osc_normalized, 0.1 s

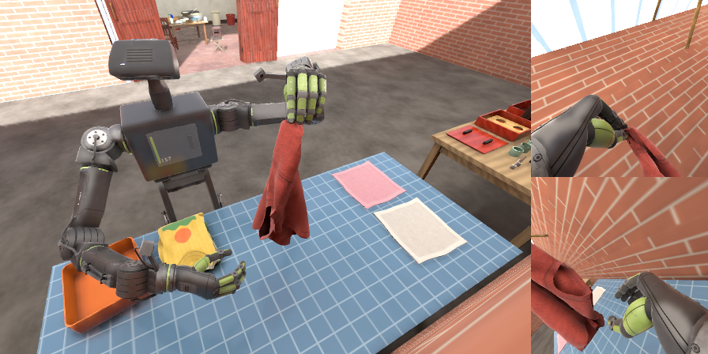R 566 39 1048, -33 91 -25, 94 34 0, 35, tips 16 22 124, 21 71 125, 4 74 126, -13 74 122, -27 76 109. L 517 212 1373, 74 -44 -51, -44 26 -86, 0, tips 14 -38 126, 21 -52 126, 4 -53 126, -12 -47 122, -27 -49 109. Base. Camera 872 -21 1607, -66 32 -68, 43 90 0

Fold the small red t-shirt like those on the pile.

[0.014, 0.055, -0.002, 0.039, 0.017, 0.050, 0.21, 0.000, 0.000, 0.000, 0.000, 0.000, 0.000, 0.000, 0.000, 0.000, 0.000, 0.000, 0.000, 0.000, 0.000, 0.000, 0.002, 0.001, -0.001, 0.000, 0.000, 0.000, 0.99, 0.000, 0.000, 0.000, 0.000, 0.000, 0.000, 0.000, 0.000, 0.000, 0.000, 0.000, 0.000, 0.000, 0.000, 0.000, 0.000, 0.000, 0.000]
